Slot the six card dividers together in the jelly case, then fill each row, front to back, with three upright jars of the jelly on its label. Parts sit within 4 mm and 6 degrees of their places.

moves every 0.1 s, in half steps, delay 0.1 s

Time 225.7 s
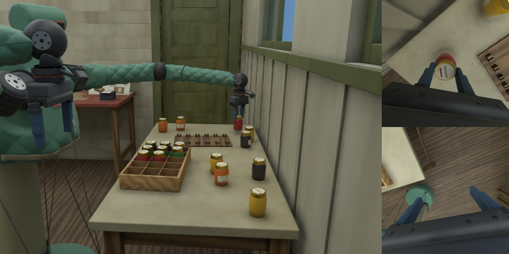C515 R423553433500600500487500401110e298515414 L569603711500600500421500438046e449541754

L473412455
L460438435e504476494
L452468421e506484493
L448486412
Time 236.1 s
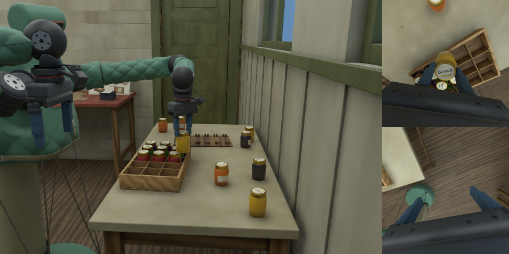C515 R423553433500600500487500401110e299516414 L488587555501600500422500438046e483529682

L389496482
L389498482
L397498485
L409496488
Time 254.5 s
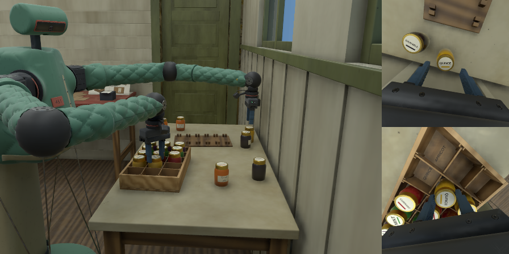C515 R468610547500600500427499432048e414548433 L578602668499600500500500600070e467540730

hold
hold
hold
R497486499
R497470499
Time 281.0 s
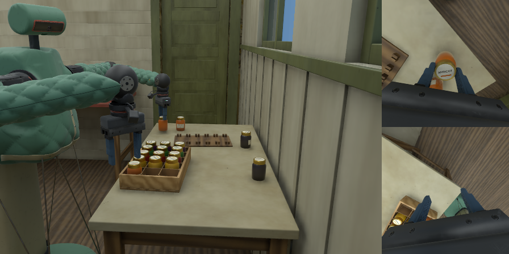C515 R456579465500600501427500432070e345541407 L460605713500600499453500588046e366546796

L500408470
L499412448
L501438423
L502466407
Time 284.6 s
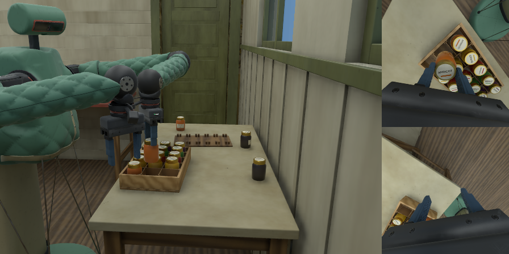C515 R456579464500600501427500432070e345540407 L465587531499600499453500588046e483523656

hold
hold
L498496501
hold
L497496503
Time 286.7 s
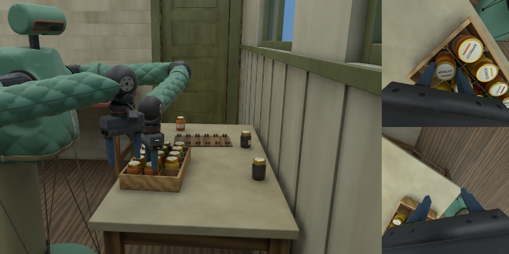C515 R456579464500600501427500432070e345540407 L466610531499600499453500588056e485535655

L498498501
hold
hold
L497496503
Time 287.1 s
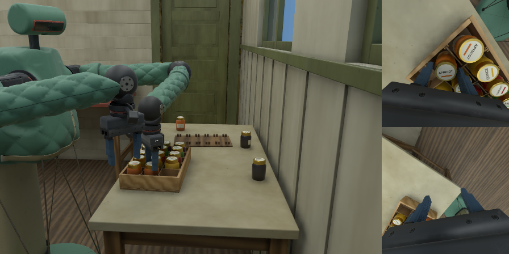C515 R456579464500600501427500432070e345540407 L465610531499600499453500588055e485535655

hold
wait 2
L499482503
L499468503
L498458510
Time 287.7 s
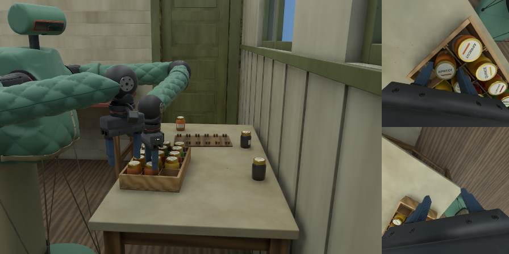C515 R456579464500600501427500432070e345540407 L466608531499600500453500588055e485535655

L499458522500500500515
L504472553
L508490582
L510496601
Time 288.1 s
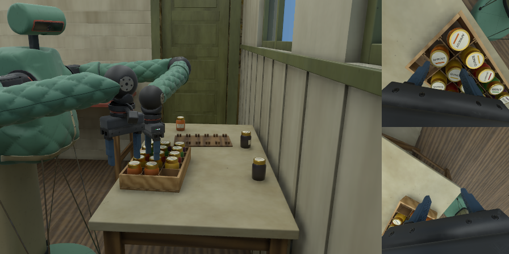C515 R456579464500600501427500432070e345540407 L467602541499600499453500588070e484531666

L510496611e492498600
L510498611
L510498611
L508498612
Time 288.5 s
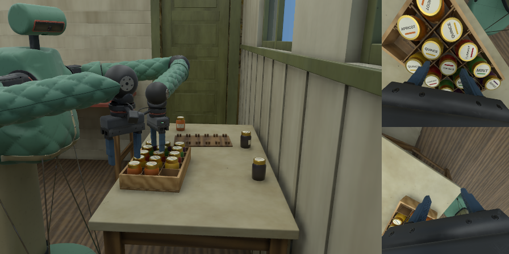C515 R456579465500600501427500432070e344541407 L469602565499600499453500588070e481530690

L510498611e473504602
L510498611e468502604
L510496611e462506602
L510498611e457510605
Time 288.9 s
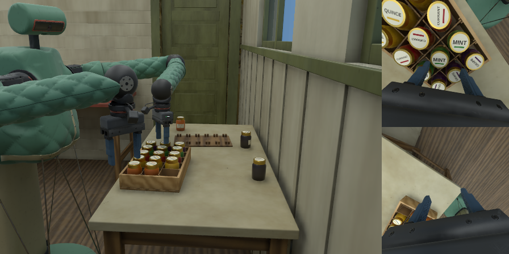C515 R456579465500600501427500432070e344540407 L471602589499600499453500588070e473530715

L511498613e450510605
L511498613e446508596
L510498611e441508599
L509498614e435508595
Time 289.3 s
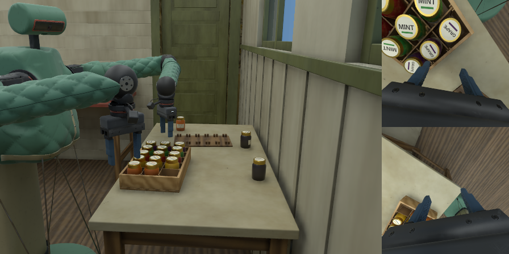C515 R456579465500600501427500432070e344540407 L474602614499600499453500588070e460532739

L511498613e431508590
L510496611
L510496611
L509498614
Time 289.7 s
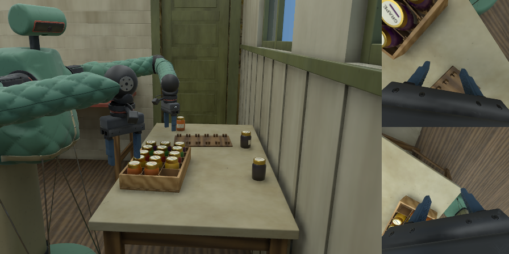C515 R456579464500600501427500432070e344541407 L477601638499600499453500588070e443534759

L510500616e417510574
L510498611e422508561
L511498613e418514561
L509498610e421516553
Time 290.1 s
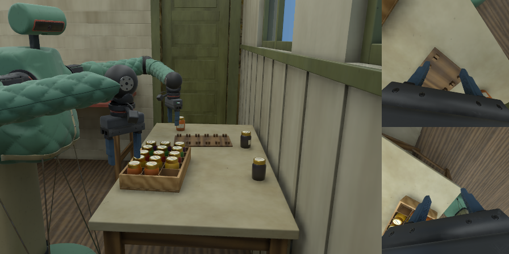C515 R456579465500600501427500432070e344540407 L479602662499600499453500588070e423537775

L510498611e419514549
L510498611e424514540
L511498613e423514539
L510498611e429512532
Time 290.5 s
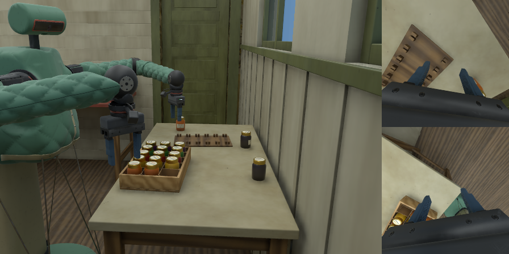C515 R456579465500600501427500432070e344541407 L482602687499600499453500588070e404540786

L510498611
L510498611
L509498608
L508498593
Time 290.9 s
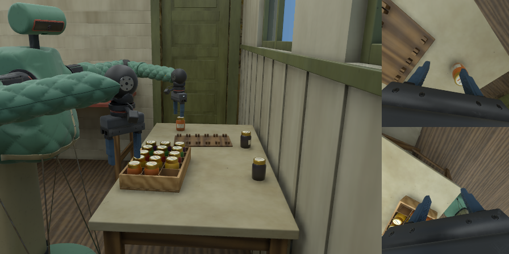C515 R456579465500600501427500432070e344540407 L484602711499600499453500588070e387543792

L506496578
L504496553
L502498534
L500498515
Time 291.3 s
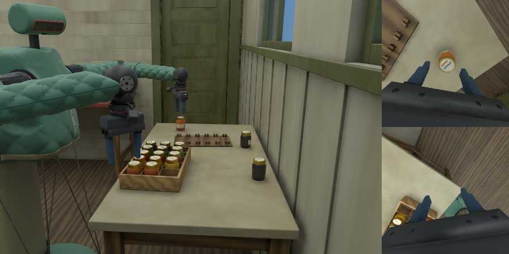C515 R456579465500600501427500432070e345540407 L485602724499600499453500588070e381544794

hold
hold
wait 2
L499496498
L498496496
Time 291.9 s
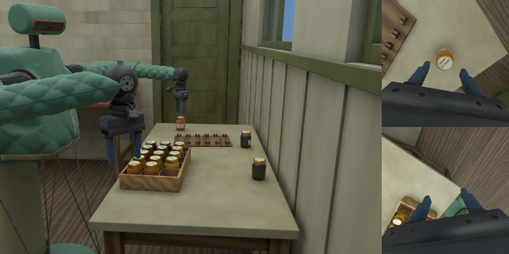C515 R456579465500600501427500432070e345540407 L486602724499600500453500588070e380544794

hold
hold
hold
L497508499
L497520499
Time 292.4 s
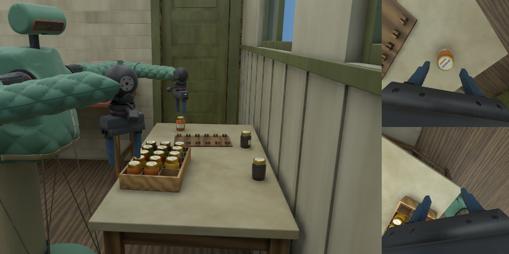C515 R456579465500600501427500432070e345540407 L486602724499600500453500588070e381544794

L497534499
L498542501
L498534501
L497520499
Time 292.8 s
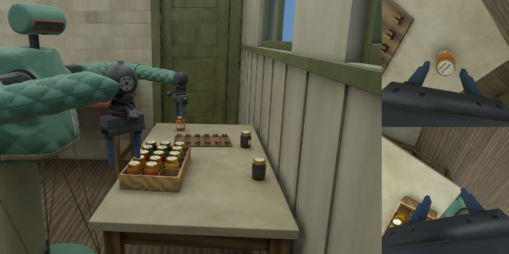C515 R456579465500600501427500432070e345540407 L485610724499600500453500588070e381545794

L497508499
hold
hold
L498496501500500500460
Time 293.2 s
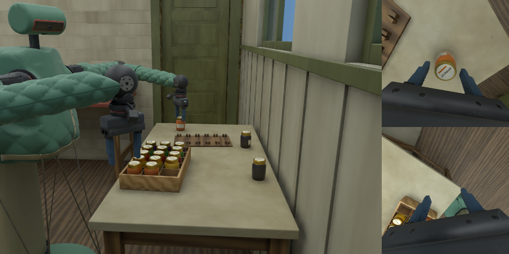C515 R456579465500600501427500432070e345540407 L485612724499600500453500588070e381545794

L498496501500500500460
L497496499499500498460
L499498498499500498460
L499498498500500500490
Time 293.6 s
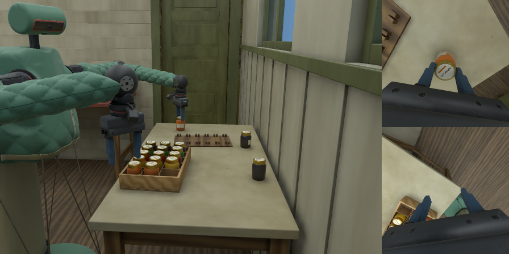C515 R456579465500600501427500432070e345540407 L485612724499600499453500588046e381545794

L499498498500500500490
L497498499500500500490
hold
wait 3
L498484501
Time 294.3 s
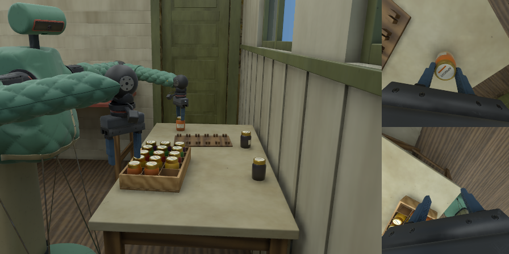C515 R456579465500600501427500432070e345540407 L485612724499600500453500588046e381545794

L497466499
L499436494
L498412486
L497404469
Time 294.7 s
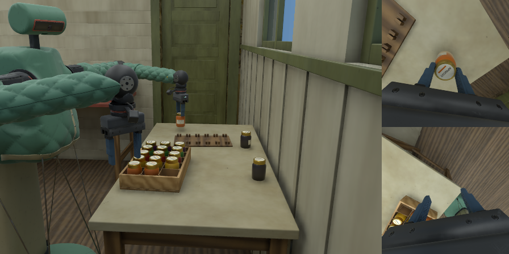C515 R456579465500600500427500432070e345540407 L485600722499600500453500588046e381544794

L497412449
Re507500501 L497438425e556478484
L498466407e569476478
L498482396e578480474
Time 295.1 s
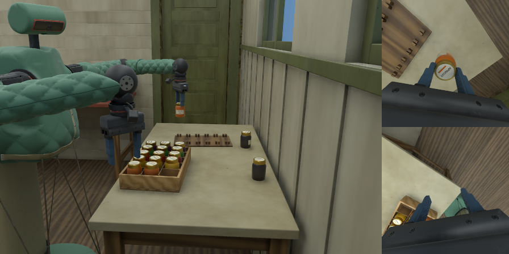C515 R456579465500600500427500432070e345541407 L485587707499600500453500588046e391540791

L495492391e583482470
L493496391e585478464
L493498391e589476458
L496496392
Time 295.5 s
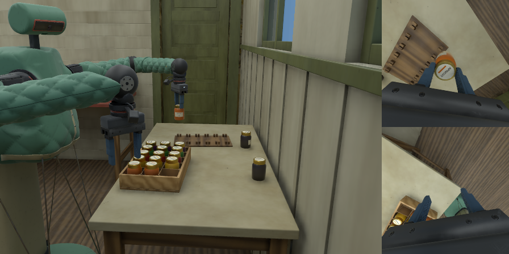C515 R456579465500600501427500432070e345541407 L485587684499600500453500588046e408536784

L496494392
L496496392
L497496394e592480437
L495496391e593478433
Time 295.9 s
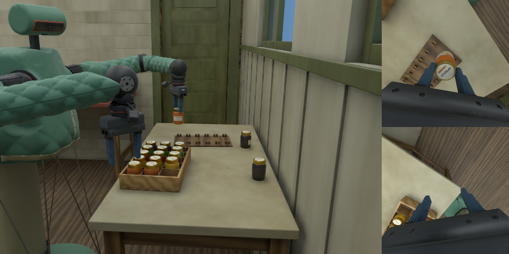C515 R456579465500600501427500432070e344541407 L484587660499600500453499588046e427531772

L495496391e593480424
L495498395e588486422
L495496395e584488419
L496496392e583484411
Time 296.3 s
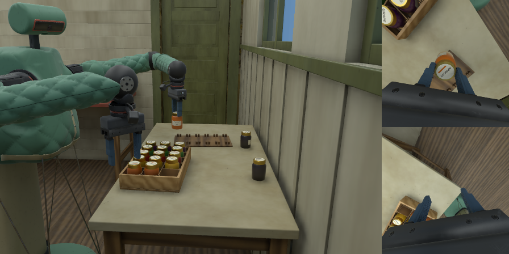C515 R456579464500600501427500432070e344541407 L484587636499600500453500588046e445527756

L496496392
L497496394
L496496397
L497496394e567490394
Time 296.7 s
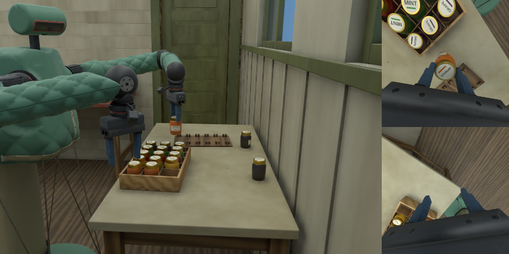C515 R456579464500600501427500432070e344541407 L483587612499600500453499588046e461525736

L496496397e559490397
L494494393499500498500e556490390
L494496393
L496496392
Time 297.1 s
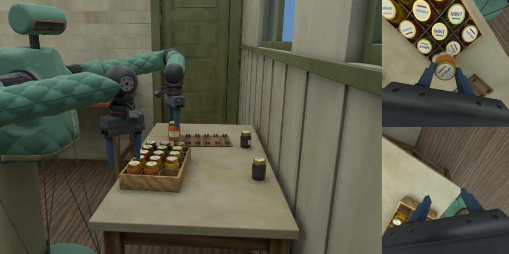C515 R456579464500600501427500432070e344541407 L483587588499600500453499588046e473522714

L498496396
L498496396e534502391
L496496397e528496387
L494496393
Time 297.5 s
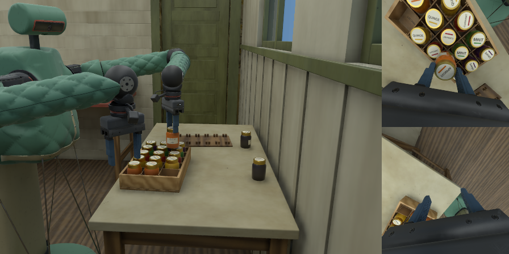C515 R456579464500600501427500432070e344541407 L482587564499600500453499588046e480521690

L496496397
L496496397
L497496400
L496494412
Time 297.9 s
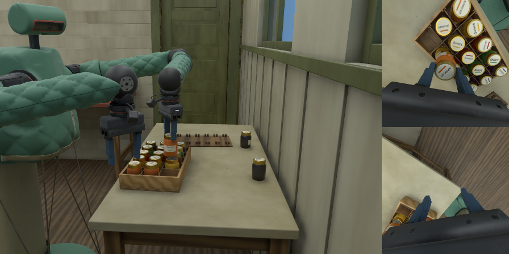C515 R456579464500600501427500432070e345541407 L482587541499600500453499588046e483521668

L496494427e501504419
L496494451
L498494475
L500494491
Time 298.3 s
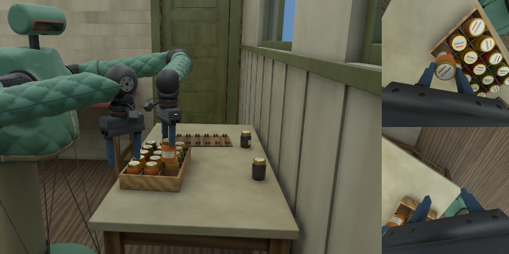C515 R456579464500600501427500432070e345541407 L481587529499600500453500588046e483521656

hold
hold
hold
hold
hold
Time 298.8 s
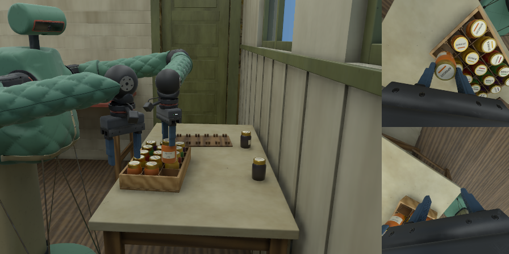C515 R456579464500600501427500432070e345541407 L482587529499600500453500588046e483521655

L498496505
hold
hold
hold
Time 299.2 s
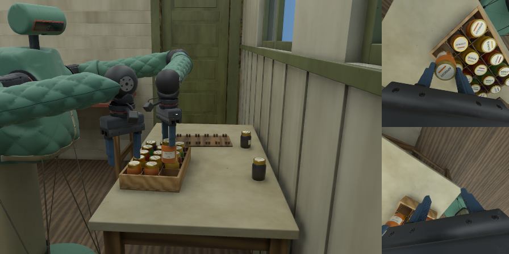C515 R456579464500600501427500432070e345541407 L482587529499600500453500588046e483521656

L496508502
L496522502
L498540501499500503500
L499554503
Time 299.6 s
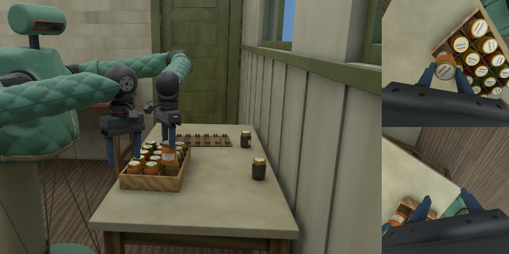C515 R456579464500600501427500432070e345541407 L481591529499600500453500588046e483524655

L499558503
L497554503
L496550502
L498542501
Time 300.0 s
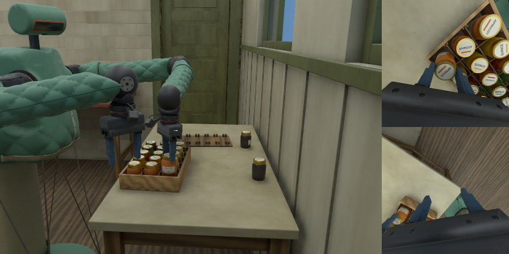C515 R456579464500600501427500432070e345541407 L481604529498600500453500588046e484532655

L499526503
L497516503499500498510
L497506503499500498509
hold
